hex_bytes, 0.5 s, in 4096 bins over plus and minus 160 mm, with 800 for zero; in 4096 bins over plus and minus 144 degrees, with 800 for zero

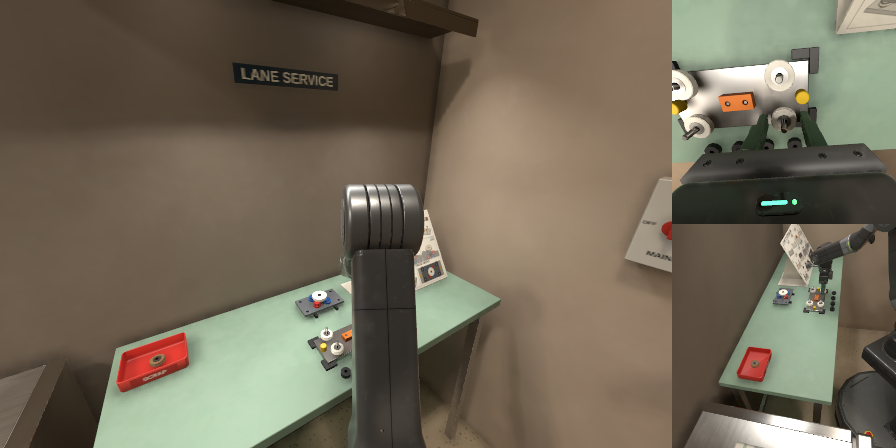R 109 570 620, 0 100 0, 85 0 52, 46. Base. Camera 606, 0 35 94, 100 0 0

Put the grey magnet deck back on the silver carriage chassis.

9557835657FF80089E389800800800
